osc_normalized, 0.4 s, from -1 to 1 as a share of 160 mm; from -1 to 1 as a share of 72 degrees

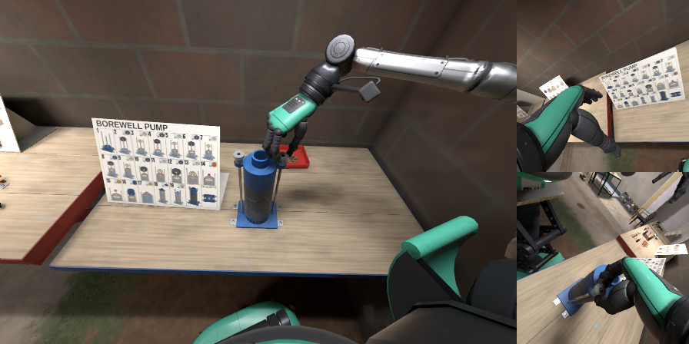R 410 -209 1033, -2 0 -100, -7 100 0, 19, tips 13 28 124, 23 63 125, 6 63 125, -10 41 58, -22 40 52. L 426 246 1211, 0 0 -100, -100 0 0, 96, tips 15 12 123, 21 -106 124, 4 -106 125, -13 -107 122, -28 -104 102. Base. Head -20 40. Camera 129 -30 1308, 64 -26 -72, -34 -94 4

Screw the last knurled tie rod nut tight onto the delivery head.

[0.004, 0.006, -0.009, -0.008, -0.003, -0.613, 0.92, 0.013, 0.005, -0.006, 0.000, 0.000, 0.000, 0.001, -0.007, -0.003, -0.005, 0.009, -0.009, -0.004, 0.011, -0.009, 0.000, 0.000, 0.000, 0.000, 0.000, 0.000, -1.00, 0.000, 0.000, 0.000, 0.000, 0.000, 0.000, 0.000, 0.000, 0.000, 0.000, 0.000, 0.000, 0.000, 0.000, 0.000, 0.000, 0.000, 0.000, 0.000, 0.000]
